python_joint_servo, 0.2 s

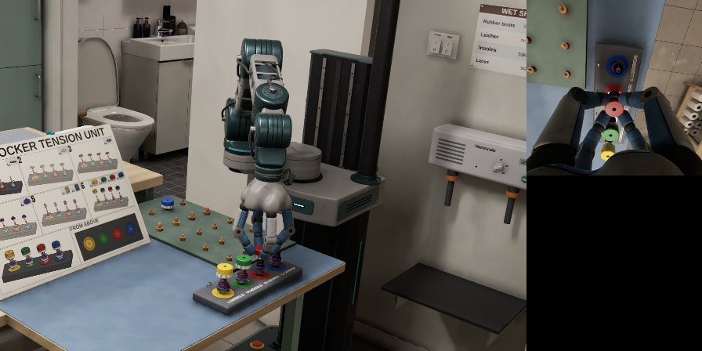R joints 28 -71 36 82 0 62 -7, 538 235 86, 0 0 -100, 63 77 0, 26, tips 0 -23 157, 23 0 157, 0 22 158, -23 0 157. Torso joints 586. Base. Camera 1753 1059 722, -78 -54 -31, -59 80 9
arm.servo_j([0.483, -1.239, 0.628, 1.423, -0.001, 1.088, -0.129])
arm.gripper.move(0.026)
arm.move_thumb(0.000, -0.023, 0.157)
arm.move_index(0.023, 0.000, 0.157)
arm.move_middle(0.000, 0.022, 0.158)
arm.move_ring(-0.023, 0.000, 0.157)
torso.move(0.586)
base.move(0.000, 0.000, 0.000)

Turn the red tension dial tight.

arm.servo_j([0.456, -1.208, 0.608, 1.454, 0.002, 1.079, 0.353])
arm.gripper.move(0.011)
arm.move_thumb(0.000, -0.016, 0.154)
arm.move_index(0.016, 0.000, 0.154)
arm.move_middle(0.000, 0.011, 0.153)
arm.move_ring(-0.014, 0.000, 0.153)
base.move(0.000, 0.000, -0.001)
